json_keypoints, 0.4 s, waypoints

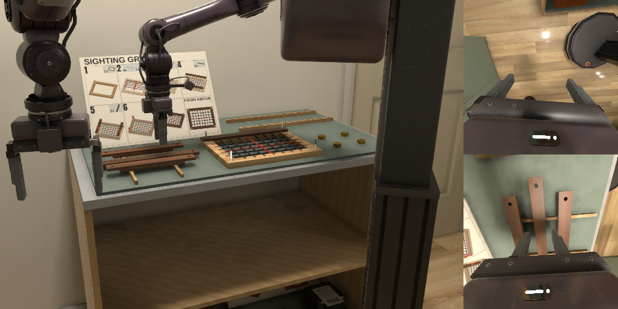R 519 -223 81, 0 0 -100, -61 79 0, 44. L 450 330 161, 0 0 -100, -88 -47 0, 110. Base. Camera -15 939 463, 26 -91 -32, -96 -27 0
{"right": {"points": [519.3, -222.6, 201.0, 538.9, -247.8, 81.0, 499.7, -197.3, 81.0]}, "left": {"points": [449.9, 329.6, 281.1, 392.1, 299.3, 161.3, 507.2, 359.9, 161.0]}, "base": [0.0, 0.0, 0.000]}

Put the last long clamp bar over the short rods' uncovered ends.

{"right": {"points": [522.2, -223.0, 154.9, 541.8, -248.2, 34.9, 502.6, -197.8, 34.9]}, "left": {"points": [449.9, 329.6, 281.2, 392.0, 299.3, 161.4, 507.1, 359.9, 161.0]}, "base": [0.0, 0.1, 0.000]}
